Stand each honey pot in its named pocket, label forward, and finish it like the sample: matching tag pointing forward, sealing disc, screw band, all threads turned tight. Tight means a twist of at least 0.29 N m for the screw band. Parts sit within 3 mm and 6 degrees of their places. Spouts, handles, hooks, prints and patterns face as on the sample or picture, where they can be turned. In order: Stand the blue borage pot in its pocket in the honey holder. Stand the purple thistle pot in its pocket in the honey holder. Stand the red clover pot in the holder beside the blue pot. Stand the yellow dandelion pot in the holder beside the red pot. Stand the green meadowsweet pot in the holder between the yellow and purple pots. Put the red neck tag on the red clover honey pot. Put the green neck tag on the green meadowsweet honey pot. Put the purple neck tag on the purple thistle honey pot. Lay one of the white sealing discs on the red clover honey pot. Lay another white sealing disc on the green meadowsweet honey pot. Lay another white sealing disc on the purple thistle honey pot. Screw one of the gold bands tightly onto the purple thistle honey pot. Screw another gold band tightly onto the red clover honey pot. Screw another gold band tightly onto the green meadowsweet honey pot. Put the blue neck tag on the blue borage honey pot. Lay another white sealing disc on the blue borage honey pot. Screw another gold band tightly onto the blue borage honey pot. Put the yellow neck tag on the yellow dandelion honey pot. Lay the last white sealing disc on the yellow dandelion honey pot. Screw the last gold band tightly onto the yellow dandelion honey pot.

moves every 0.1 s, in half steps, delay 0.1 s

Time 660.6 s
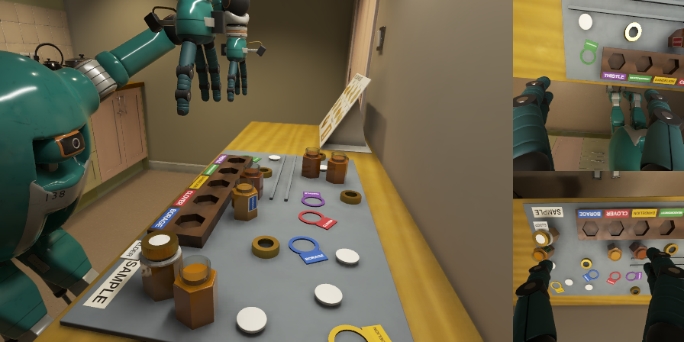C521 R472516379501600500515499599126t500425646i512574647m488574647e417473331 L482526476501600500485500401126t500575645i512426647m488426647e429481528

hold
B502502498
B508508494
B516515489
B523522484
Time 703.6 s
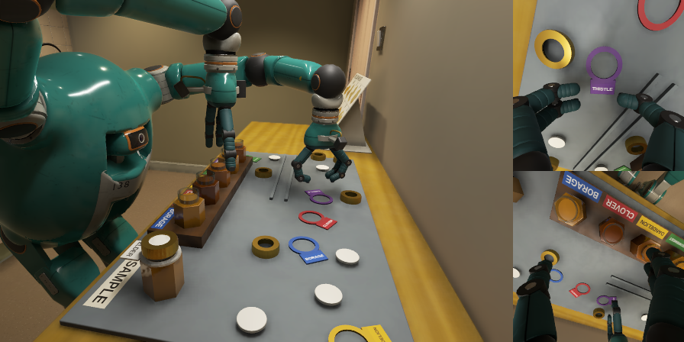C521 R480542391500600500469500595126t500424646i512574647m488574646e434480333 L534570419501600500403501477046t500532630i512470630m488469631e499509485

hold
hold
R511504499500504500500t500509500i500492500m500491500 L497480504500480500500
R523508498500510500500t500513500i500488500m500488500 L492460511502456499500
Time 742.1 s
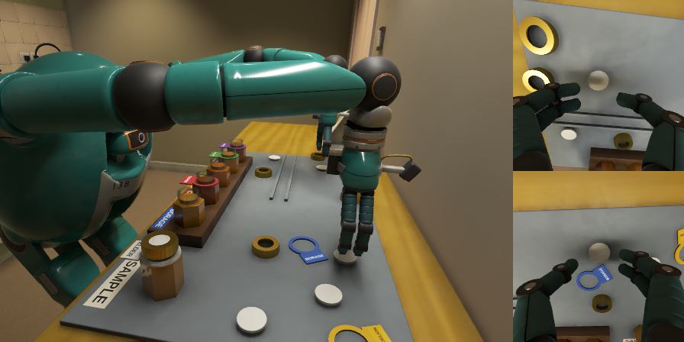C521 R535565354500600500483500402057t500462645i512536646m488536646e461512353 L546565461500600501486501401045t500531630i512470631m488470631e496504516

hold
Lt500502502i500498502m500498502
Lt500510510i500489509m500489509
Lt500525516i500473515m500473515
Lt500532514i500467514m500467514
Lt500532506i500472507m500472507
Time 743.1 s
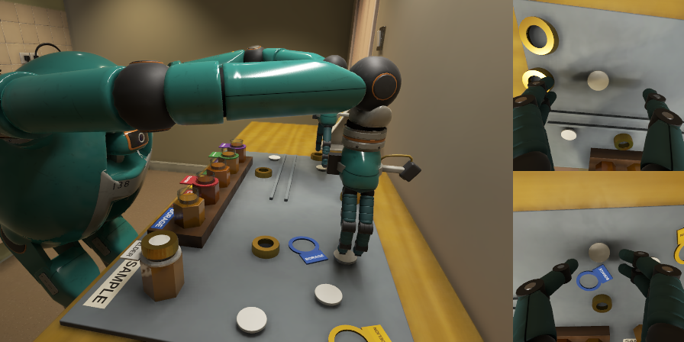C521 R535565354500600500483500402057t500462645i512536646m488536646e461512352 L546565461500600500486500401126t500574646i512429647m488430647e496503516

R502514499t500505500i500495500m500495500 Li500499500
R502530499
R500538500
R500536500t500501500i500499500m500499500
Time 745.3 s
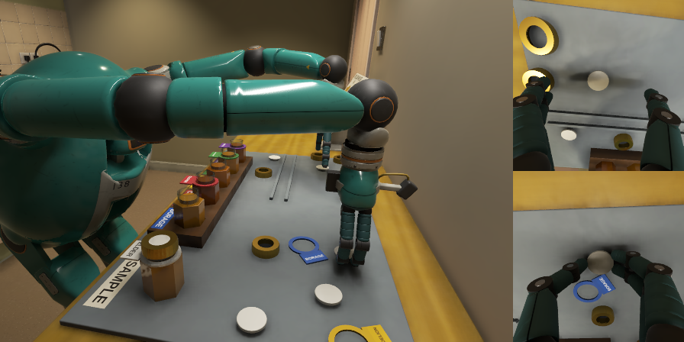C521 R535571354500600500483500402032t500476645i512525646m488526646e460515351 L546565461500600500486500401126t500575646i512426646m488426646e496503516

R450454534i500497500
R430452543
R416454552
R410458557
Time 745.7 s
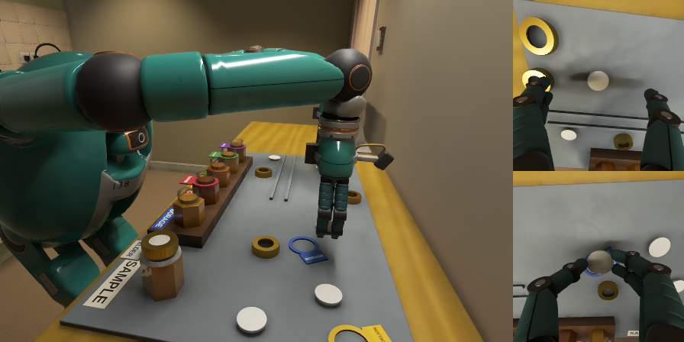C521 R525561360501600500483500402032t500476645i512525646m488526647e453509340 L546565461500600500486500401126t500575646i512426646m488426646e496503516

R406462559
R406464562
R404468563e472470480
R402472564e475470485
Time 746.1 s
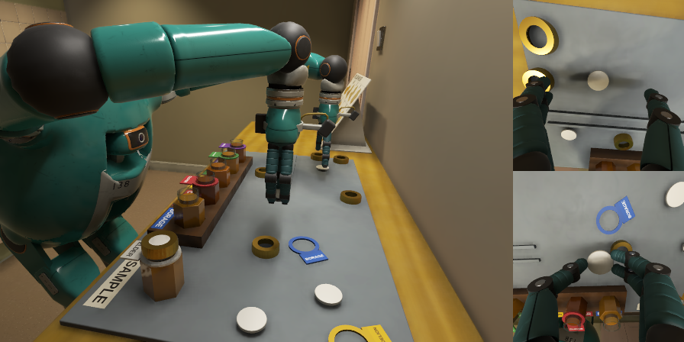C521 R505553373501600500483500402032t500476645i512525647m488526647e445503330 L546565461500600500486500401126t500575646i512426646m488426646e496503516

R402476564e480474490
R409480560e487480495
R415488555e492480502
R427496547
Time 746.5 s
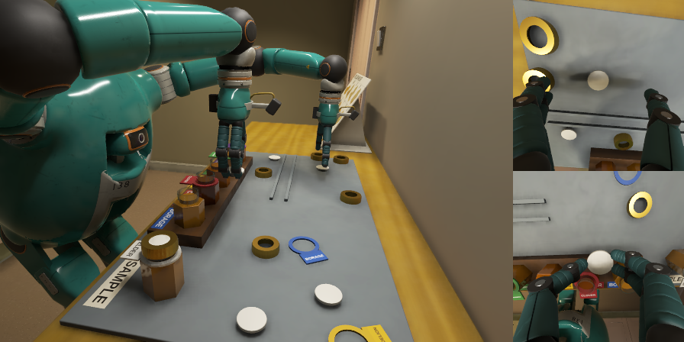C521 R485547387501600500483500402032t500476645i512525647m488526647e440497328 L546565461500600500486500401126t500575646i512426646m488426646e496504516

R442504537
R463514525
R483520515
R494516505
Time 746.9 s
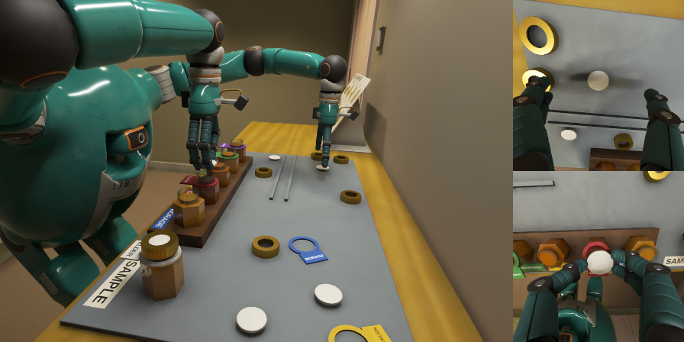C521 R472548395501600500483500402032t500476645i512525647m488526647e439495328 L546565461500600500486500401126t500575646i512426646m488426646e496504516

R498508501
R500502500
hold
Lt500497500i500504500m500504500
R501504502498500501500 Lt500488500i500512500m500512500
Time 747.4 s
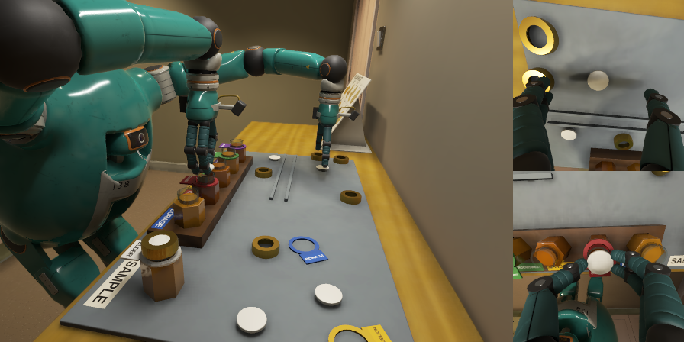C521 R471550396500600501483501402032t500476645i512525647m488526647e440496328 L546565461500600500486500401126t500575646i512426646m488426646e496504516

R502508504 Li500512500m500512500
R502510504 Lt500490500i500511500m500511500
R501510502 Lt500493500i500511500m500511500
R500512500 Lt500494500i500511500m500512500
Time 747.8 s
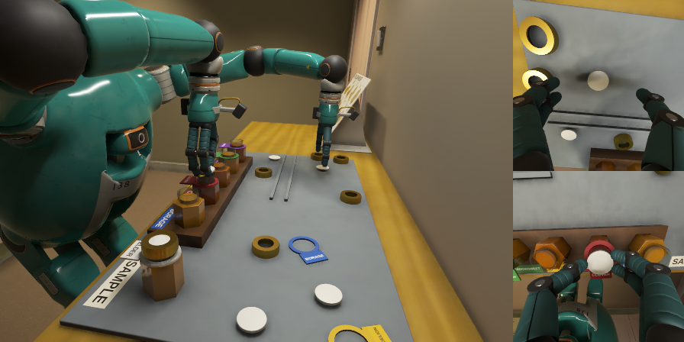C521 R472552396500600500483500402032t500476645i512525647m488526647e441496329 L546565461500600500486500401106t500562646i512440647m488440647e496504516

R500512500 Lt500494500i500511500m500512500
Lt500494499i500511500m500511500
R500502500 Lt500493499i500511500m500512500
Lt500492500i500512500m500512500
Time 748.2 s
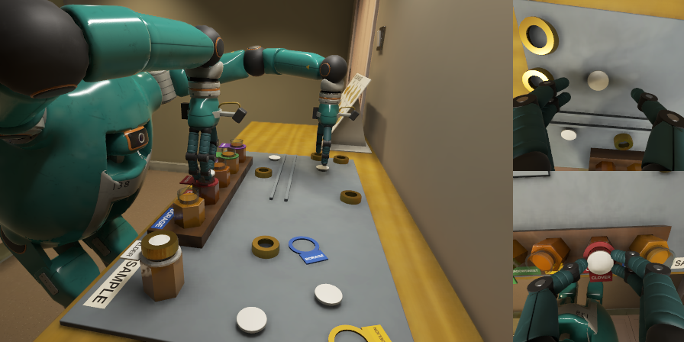C521 R472554396500600500483500402032t500476645i512525647m488526647e441498329 L546565461500600500486500401085t500555646i512453647m488453647e496504516

Lt500491500i500505500m500505500
Lt500491500i500505500m500505500
Lt500491500m500502500
Lt500496500i500501500m500501500
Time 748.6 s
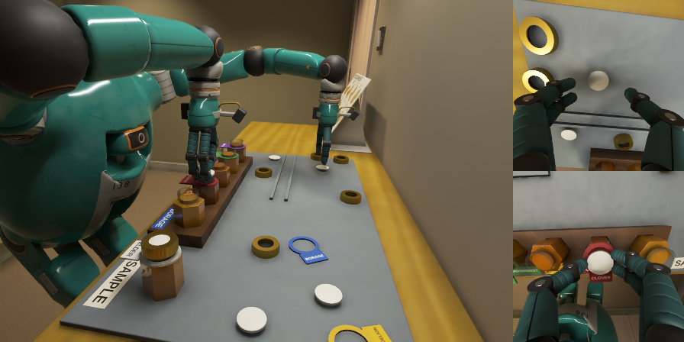C521 R472554396500600500483500402032t500476645i512525647m488526647e441498329 L546565461500600500486500401066t500545646i512461647m488462647e496504516

Li500505500m500504500
Lt500499500i500502500m500502500
L502504499t500490500i500505500m500505500
L502506499t500489500i500505500m500505500
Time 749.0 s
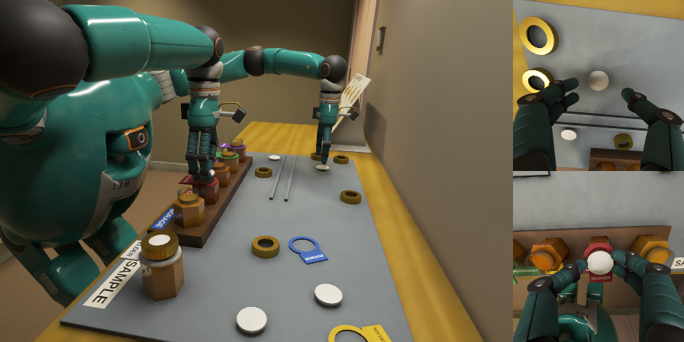C521 R472554396500600500483500402032t500476645i512525647m488526647e441498329 L546565461500600500486500401060t500541646i512464647m488465647e496504516

L502508499t500495500i500505500m500505500
L504510498t500499500i500501500m500501500
L504510498t500496499i500504499m500504499
L502510499t500498500i500501500m500501500
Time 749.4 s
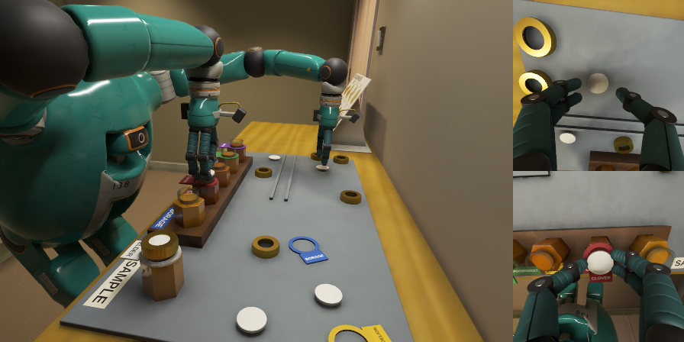C521 R472554396500600500483500402032t500476645i512525647m488526647e441498329 L547567460500600500486500401048t500534646i512468647m488469647e496504515

L500512500t500495499i500504499m500504499
L500518500t500499500i500501500m500500501
L500524500m500499500
L500526500t500501500i500499500m500499500
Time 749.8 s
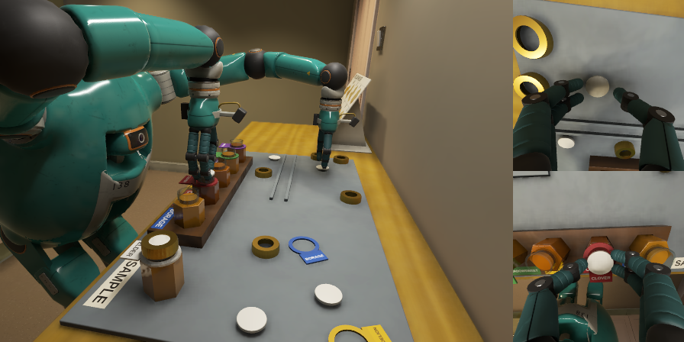C521 R472554396500600500483500402032t500476645i512525647m488526647e441498329 L547571461500600501486501401042t500530645i512471646m488471647e497506515

L500522500
L500516500
hold
hold
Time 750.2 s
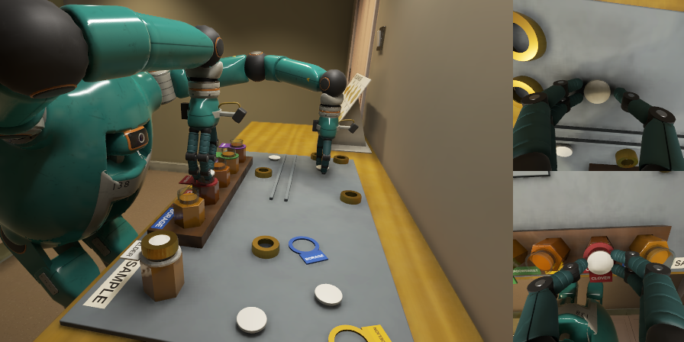C521 R472554396500600500483500402032t500476645i512525647m488526647e441498329 L547574460500600500486500401043t500530645i512470646m488470646e497508515

R500500500t500502500 Lt500496500i500504500m500505500
Rt500501500i500499500m500499500
R500498500t500499500i500501500m500501500
Rt500498500i500503500m500503500 Lt500496500i500504500m500504500
R501494502t500496500i500504500m500504500 L501504502500500500500t500499500i500499500m500500501
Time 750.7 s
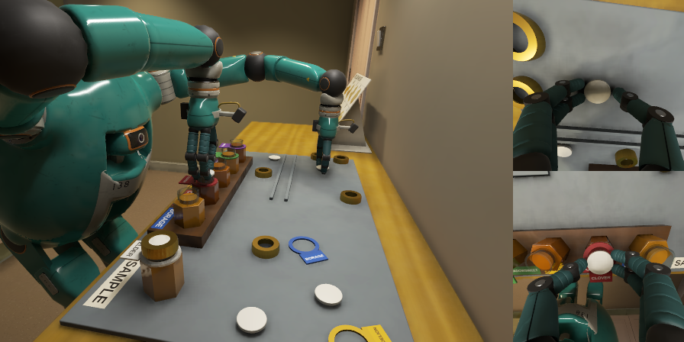C521 R471554396500600500483500402033t500476645i512525647m488526647e441497329 L547574460500600500486500401038t500529645i512473646m488474646e497508515

R501488502t500494500i500506500m500506500 L501502502t500496500i500502500m500502500
R500482500t500486500i500513500m500513500 L501498502t500496499i500502499m500503499
R502480499t500485500i500514500m500513500 L499488503t500496499
R502478495500498500500t500488500 L493474499t500496499i500503500m500503499
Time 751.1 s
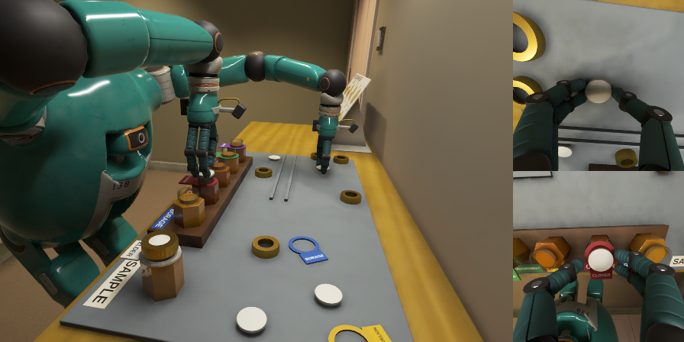C521 R471551396500600500483500402046t500469646i512531647m488532647e441496329 L547574460500600500485500401034t500526645i512475646m488476646e497508515

R503478492500494500500 L484462495t500498500i500501501
R508478485500494500500 L460452486e486464513
R511478477500492500500 L432446480i500501500e484462521
R511480472500490500500 L408446472t500497500m500503500e483466524
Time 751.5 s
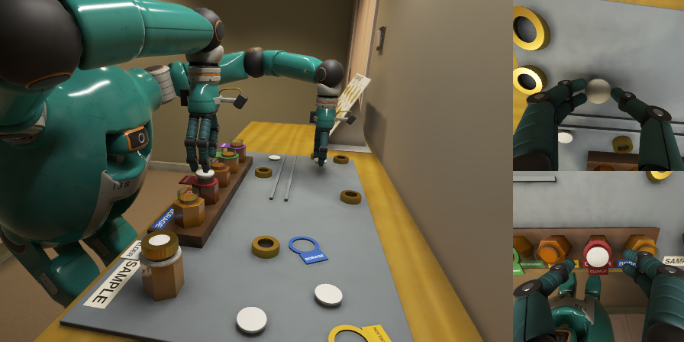C521 R473547394500600500486500401067t500457646i512542647m488542647e439495328 L543567459500600500486500401033t500526645i512476647m488476646e496503517

R512482474500490500500 L395448467e483466520
R512486474500492500500 L388454463e484466512
R510490475500492500500 L386460462t500496499i500503499m500505499e487468504
R511490477500492500500 L383464461e489470496
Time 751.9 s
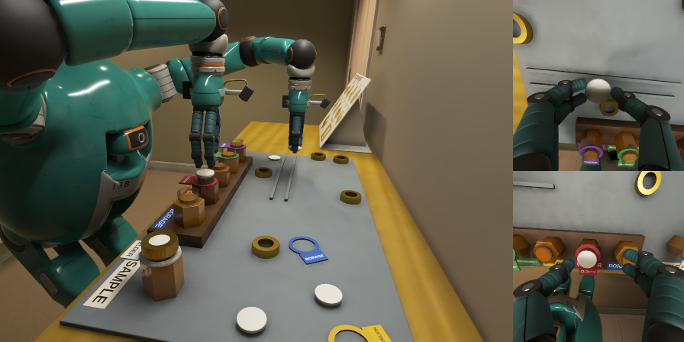C521 R475543389500600500493500400068t500457646i512542647m488542647e437495326 L521556452500600500486500401033t500526646i512476646m488476647e492496522

R510492480500494500500 L383466461e491468487
R509496482500496500500 L387476464t500496499
R509498482500496500500 L394480465500500500500
R506502486500496500500 L409492469
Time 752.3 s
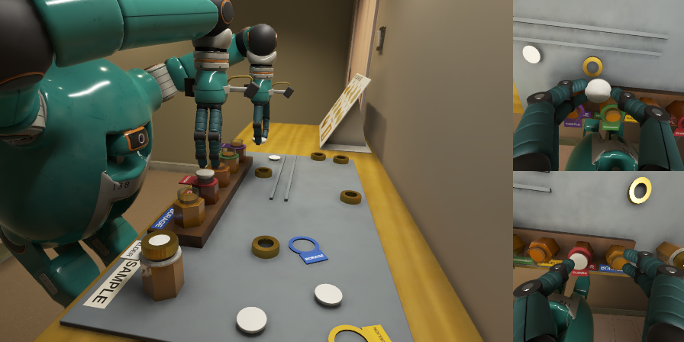C521 R477541384500600500497500400068t500457646i512542647m488542647e435495324 L495549445500600500486500401032t500525646i512477646m488477647e490489519

R505504488500496500500 L427504473
R504506494 L452516484
R503506496 L477522494
L492516497
